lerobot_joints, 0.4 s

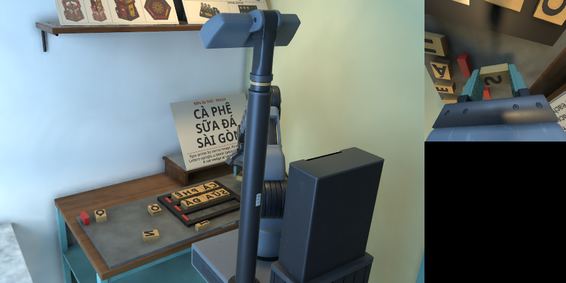R joints 27 32 101 0 45 -145, 478 -216 85, 2 -1 -100, 89 46 2, 49. Torso joints 489. Base. Camera -711 695 790, 79 -50 -35, -52 -85 4
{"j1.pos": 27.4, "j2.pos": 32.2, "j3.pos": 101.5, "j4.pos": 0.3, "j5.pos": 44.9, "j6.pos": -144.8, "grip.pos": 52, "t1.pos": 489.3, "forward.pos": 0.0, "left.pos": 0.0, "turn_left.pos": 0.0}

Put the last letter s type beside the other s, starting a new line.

{"j1.pos": 21.1, "j2.pos": 18.1, "j3.pos": 125.7, "j4.pos": 2.2, "j5.pos": 33.1, "j6.pos": -121.7, "grip.pos": 43, "t1.pos": 489.3, "forward.pos": 0.0, "left.pos": 0.0, "turn_left.pos": 0.0}
